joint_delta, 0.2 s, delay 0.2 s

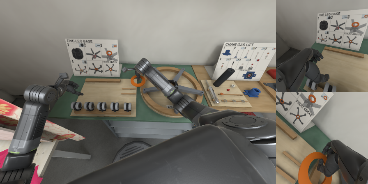R joints 34 22 -30 95 10 -83 40, 560 -203 112, 4 -1 -100, 98 -21 4, 7, tips 18 31 106, 18 62 108, 7 45 63, -10 42 57, -22 41 52. L joints 27 32 -22 110 28 -76 60, 527 193 168, 16 -43 -89, -94 -34 0, 60, tips 15 -9 124, 21 -85 126, 4 -84 125, -12 -85 122, -28 -87 109. Torso joints 347. Base. Head -20 54. Camera 66 -24 649, 55 -20 -81, -34 -94 0

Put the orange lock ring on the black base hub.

R416671592536708655318493t500508496i501491496m500500501r500501499l500501499 L500500499499499500500501t500500500i500499500m500500500r500500500 B500500500
